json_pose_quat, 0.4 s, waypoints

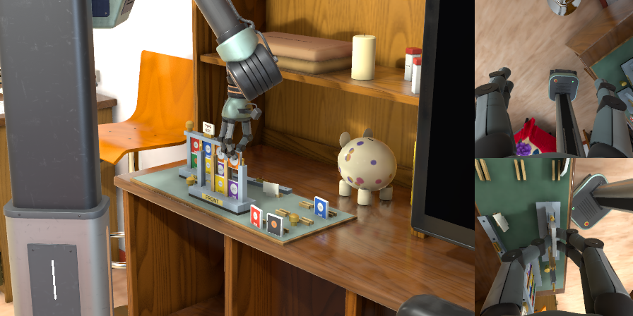R 302 -348 163, -8 7 -99, -73 68 11, 0, tips 0 -10 144, 12 8 146, -12 7 146. L 599 163 285, 0 0 -100, 0 -100 0, 126, tips 0 75 145, 12 -74 147, -12 -74 147. Base. Camera -1648 -490 741, 95 7 -29, 7 -100 0
{"right": {"position": [0.302, -0.348, 0.163], "rotation": [0.022, 0.398, -0.916, -0.048], "gripper": 0.000, "thumb": [0.000, -0.010, 0.144], "index": [0.012, 0.008, 0.146], "middle": [-0.012, 0.007, 0.146]}, "left": {"position": [0.599, 0.163, 0.285], "rotation": [0.001, -1.000, 0.000, 0.001], "gripper": 0.126, "thumb": [0.000, 0.075, 0.145], "index": [0.012, -0.074, 0.147], "middle": [-0.012, -0.074, 0.147]}, "base": [0.000, 0.000, 0.000]}

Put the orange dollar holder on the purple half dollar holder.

{"right": {"position": [0.302, -0.348, 0.129], "rotation": [0.021, 0.398, -0.916, -0.048], "thumb": [0.000, -0.011, 0.144], "index": [0.012, 0.009, 0.146], "middle": [-0.012, 0.008, 0.146]}, "left": {"position": [0.599, 0.164, 0.284]}}
